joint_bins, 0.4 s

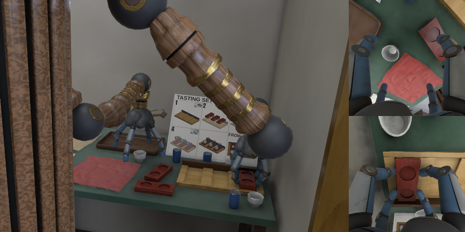R joints -106 -48 91 88 48 -89 -43, 627 -481 38, 1 1 -100, 55 84 1, 83, tips 0 -50 178, 52 4 178, 3 52 178, -51 -2 178. L joints -80 41 80 96 -41 -101 83, 587 -23 82, 0 0 -100, 0 -100 0, 195, tips 0 110 179, 110 0 179, 0 -110 179, -110 0 179. Torso joints 477. Base. Camera -587 -576 617, 91 31 -28, 34 -94 6

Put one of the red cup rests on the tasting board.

128 128 128 128 128 128 128 136 128 117 129 138 125 129 127 134 129 121 129 129 128 128 128 128 128 128 128 255 128 128 128 128 128 128 128 128 128 128 128 128 128 128 128 128
